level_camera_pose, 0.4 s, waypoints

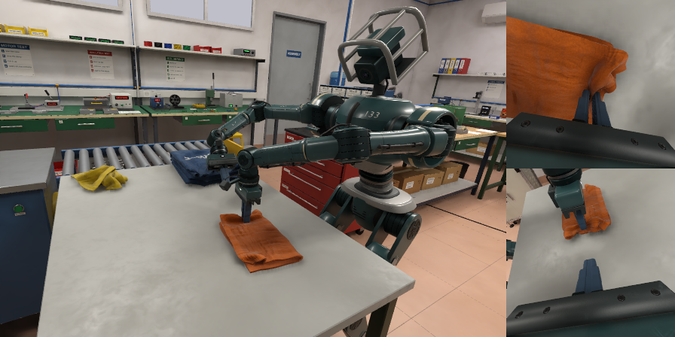R -73 398 961, 31 65 -70, -92 0 -40, 0. L 3 455 813, -1 100 0, -38 -1 92, 8. Base. Camera 1274, 2 33 94, 100 -6 0
R482600490531565430408500460000 L501614453499600500462499592008 B500500500

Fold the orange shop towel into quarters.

R482600490530565431408501461000 L502611451498600504462495592007
